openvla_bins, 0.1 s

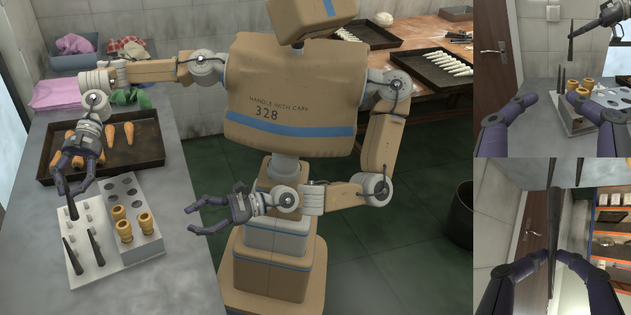R -392 78 833, -12 90 -42, 99 14 2, 7, tips 0 -12 146, 0 12 146. L -109 150 882, -97 19 -13, -22 -66 72, 37, tips 0 27 146, 0 -26 146. Base. Camera 863, 0 -77 -63

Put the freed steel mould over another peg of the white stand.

120 137 138 127 136 129 0 128 128 128 128 128 128 128 128 128 128 128 128 75 128 128 128 128 128 128 128 128 128
